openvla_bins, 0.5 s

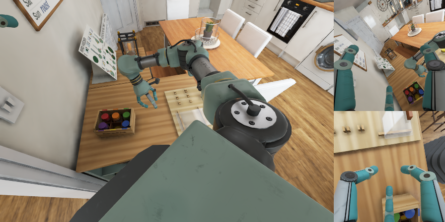R -82 -43 712, 40 67 63, -43 74 -51, 60, tips 0 -37 147, 33 19 147, -33 19 147. L -232 -207 176, 10 -63 77, 99 14 -2, 142, tips 0 82 147, 71 -41 147, -71 -41 147. Base. Head -47 54. Camera 681, 0 -59 -81

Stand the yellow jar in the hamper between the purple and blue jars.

213 98 154 167 141 147 107 128 128 128 128 128 128 128 128 128 128 128 128 128 128 128 255 128 128 128 128 128 128 128 128 128 128 128 128 128 128
